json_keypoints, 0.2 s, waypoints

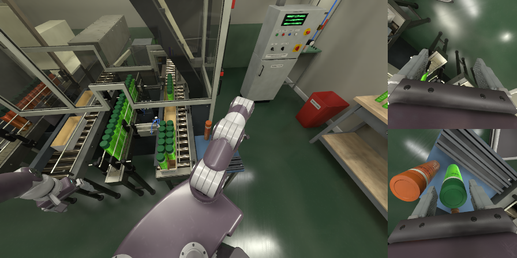R 160 -633 219, -8 0 -100, -10 99 1, 66. L 411 213 441, 0 0 -100, 0 100 0, 94. Base. Head -45 52. Camera -5 -56 1042, 44 -43 -79, -71 -71 0
{"right": {"points": [169.8, -632.6, 338.5, 164.1, -675.2, 218.6, 155.2, -589.9, 219.4]}, "left": {"points": [411.5, 212.9, 561.5, 411.3, 269.9, 441.5, 411.3, 155.9, 441.4]}, "base": [0.0, 0.0, 0.000], "head": [-0.785, 0.907]}

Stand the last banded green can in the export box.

{"right": {"points": [169.7, -632.2, 338.5, 162.9, -663.1, 218.8, 156.6, -602.4, 219.1]}, "left": {"points": [411.6, 213.3, 561.3, 411.5, 270.2, 441.3, 411.5, 156.2, 441.4]}, "base": [0.1, 0.1, 0.001]}
